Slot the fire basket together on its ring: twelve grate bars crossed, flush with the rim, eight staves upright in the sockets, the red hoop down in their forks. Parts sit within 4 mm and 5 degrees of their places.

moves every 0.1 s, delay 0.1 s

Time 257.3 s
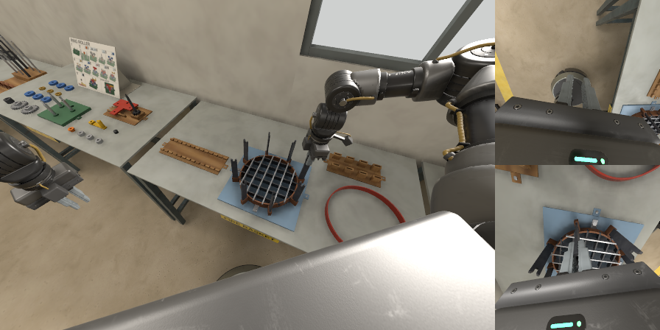C553 R560634353500600502497502400006e612540333 L377621305500600500562500578018e351531255 E485553

R500504502
hold
R500501502
hold
hold
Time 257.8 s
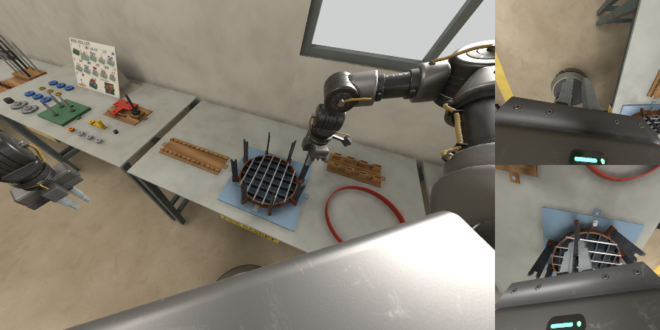C553 R560636354500600500497500400006e611541333 L377621305500600500562500578018e351531255 E485553

hold
R500506499
R500513499
R500517500
R500515500
R500509500
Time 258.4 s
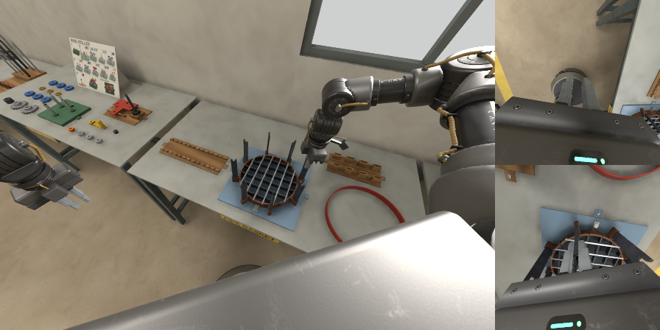C553 R560640354500600500497500400006e611544334 L377621305500600500562500578018e351531255 E485553

hold
hold
R500501500500500500518
hold
hold
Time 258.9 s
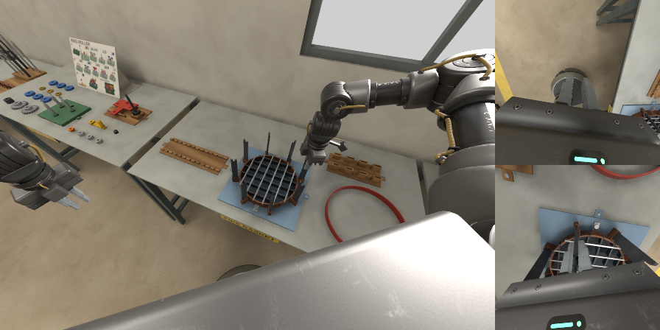C553 R560642354500600500497500400008e611545334 L377621305500600500562500578018e351531255 E485553

hold
hold
hold
hold
hold
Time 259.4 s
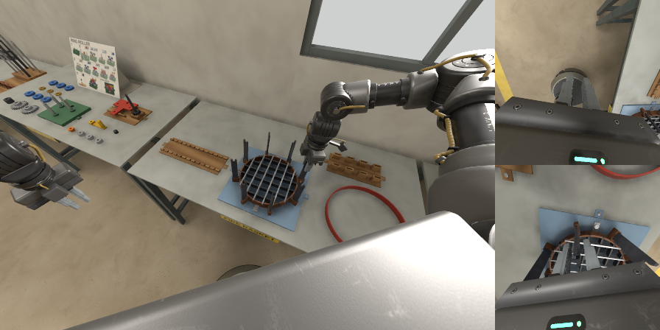C553 R560642354500600500497500400024e611545334 L377621305500600500562500578018e351531255 E485553

hold
R500494500
R500487500e503489498
R500476500e503483497
R500470499e503480496
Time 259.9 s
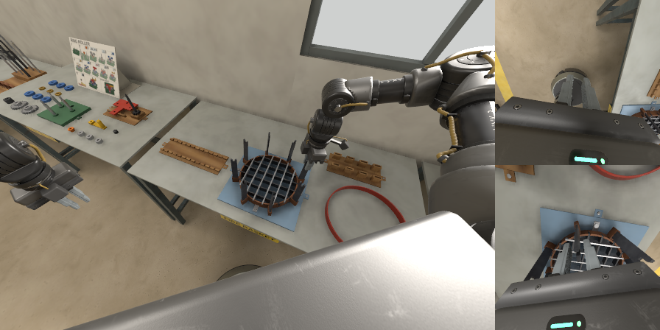C553 R560639354500600500497500400024e611544334 L377621305500600500562500578018e351531255 E485553

R499466500
R500468500
R500473500500500501500
R500482500e501485496
hold
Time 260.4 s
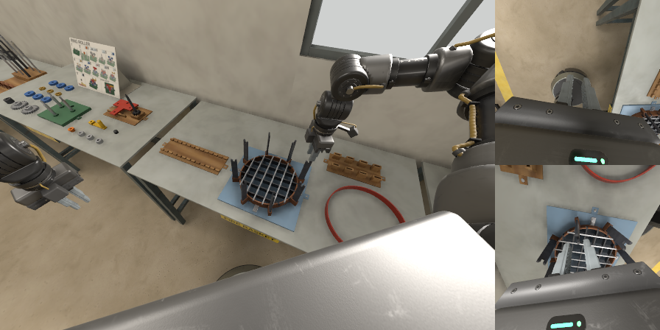C553 R560624354499600500497500400024e613534331 L377621305500600500562500578018e351531255 E485553

R500497500
hold
hold
hold
B500500497
B500500490
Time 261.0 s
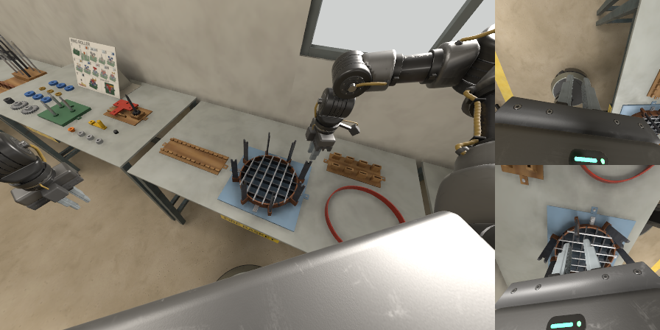C553 R560623354499600500497500400024e613533331 L377621305500600500562500578018e351531255 E485553

B500500478
R501500500 L501499501 B500500465
B500500454
R503500500500500500500 L502499501 B500500445
L502500501 B500500437
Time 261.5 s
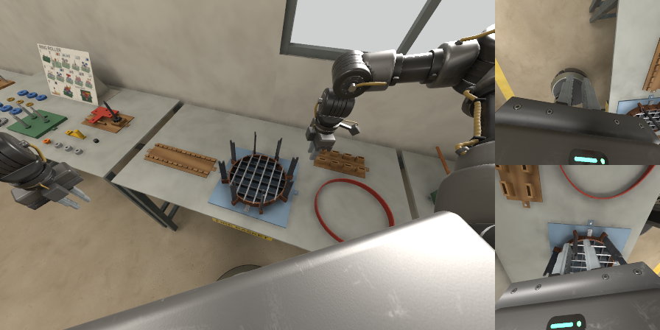C553 R561623354499600500497500400024e613533331 L377621305500600500562500578018e351531255 E485553

B500500429
B500500423
R501500499 B500500420
L501499500 B500500419
B500500418
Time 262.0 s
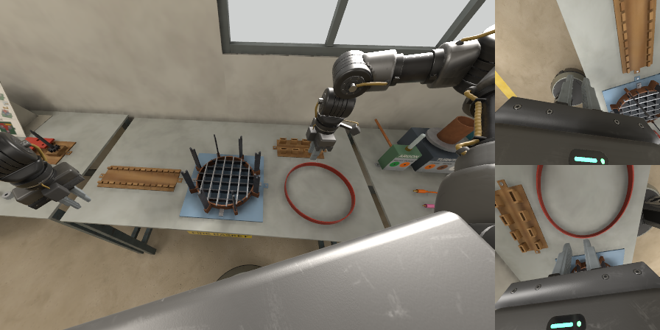C553 R561623353499600500497500400024e610533334 L378621305500600500562500578018e350531251 E485553

B500500420
B500500423
B500500429
B500500435
B500500443
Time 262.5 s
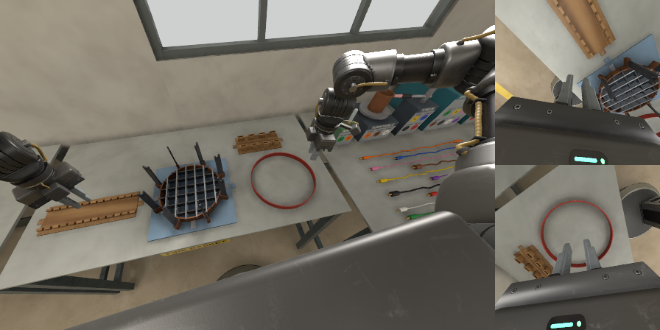C553 R561623353499600500497500400024e610533333 L378621305500600500562500578018e350531252 E485553

L499500499 B500500453
R499500500 B500500464
B500500475
R498499500 B500500487
R498499500 L498500498
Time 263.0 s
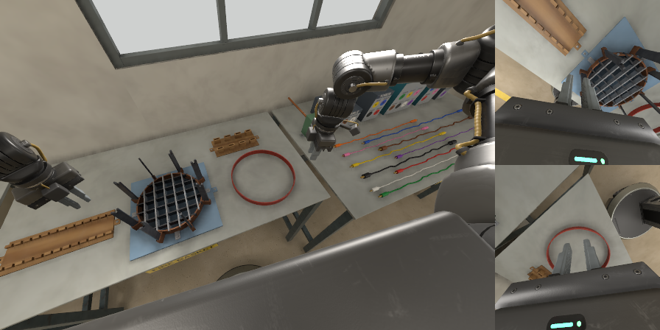C553 R561624354499600500497500400024e612533331 L377621305500600500562500578018e350531255 E485553

hold
R499500500 L499500499
hold
hold
hold
